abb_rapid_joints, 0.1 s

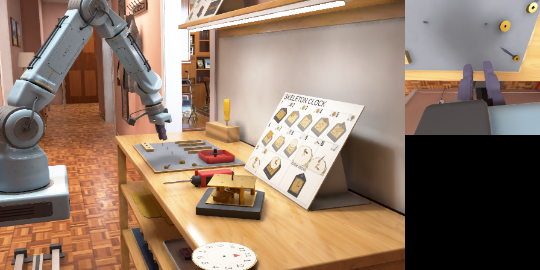R joints -25 30 1 113 -24 29 20, 519 201 101, 24 0 -97, 22 -97 6, 16. Torso joints 503. Base. Camera 171 -1255 387, 32 93 -19, 94 -33 0
MoveAbsJ [-24.9,30.2,1.4,113.4,-23.8,29.1,19.5], vmax, fine, tool0;
g_MoveTo 16.0;
Set_torso [503.0];
Set_base [0.0,0.0,0.0];

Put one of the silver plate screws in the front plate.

MoveAbsJ [-30.6,35.8,1.9,103.4,-21.0,42.2,24.2], vmax, fine, tool0;
